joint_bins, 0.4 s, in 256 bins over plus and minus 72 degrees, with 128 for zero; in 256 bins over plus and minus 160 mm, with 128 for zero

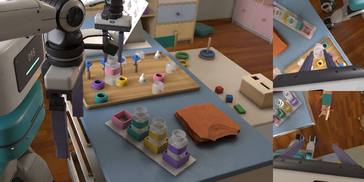R joints -12 135 45 123 -40 85 -127, 301 -219 323, 0 0 -100, 0 -100 0, 128. L joints 70 82 -46 125 -78 112 -49, 321 365 220, 0 0 -100, -100 6 0, 43. Torso joints 298. Base. Camera 452 -757 760, -2 85 -52, 100 6 5

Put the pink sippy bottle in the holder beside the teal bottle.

128 128 128 128 128 128 128 255 141 100 103 126 118 122 140 66 127 128 128 128
